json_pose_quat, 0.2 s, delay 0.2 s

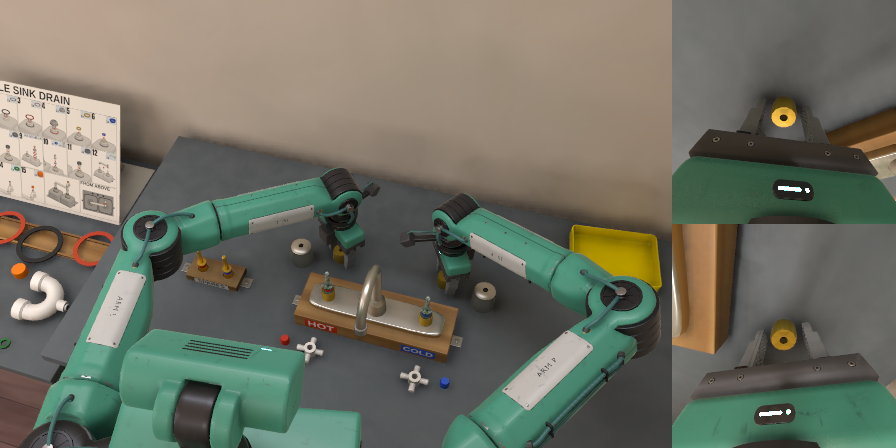R 617 -308 15, 0 1 -100, 96 28 0, 52. L 667 -82 16, 1 1 -100, -79 -61 -1, 52. Base. Camera -222 -188 1260, 61 8 -79, 9 -100 -3
{"right": {"position": [0.617, -0.308, 0.015], "rotation": [0.004, -0.600, -0.800, -0.002], "gripper": 0.052}, "left": {"position": [0.667, -0.082, 0.016], "rotation": [0.007, -0.898, 0.441, -0.001], "gripper": 0.052}, "base": [0.000, 0.000, 0.000]}

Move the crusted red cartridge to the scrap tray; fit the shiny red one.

{"right": {"position": [0.616, -0.308, 0.025], "rotation": [0.003, -0.600, -0.800, -0.003]}, "left": {"position": [0.667, -0.082, 0.026], "rotation": [0.008, -0.899, 0.439, -0.001]}}
